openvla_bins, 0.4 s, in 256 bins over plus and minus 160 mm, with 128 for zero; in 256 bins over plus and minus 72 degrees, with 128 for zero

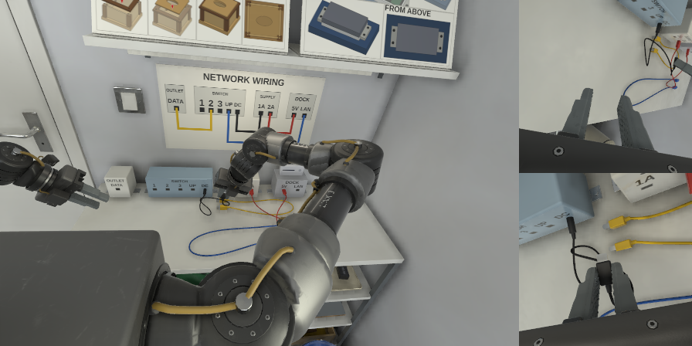R -123 74 838, -43 49 75, 90 28 34, 16. L -447 78 676, 51 47 72, 82 -51 -25, 31. Base. Camera 654, 11 -81 -57

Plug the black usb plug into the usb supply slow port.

155 133 174 133 142 110 1 105 125 125 130 124 132 71 128 128 128
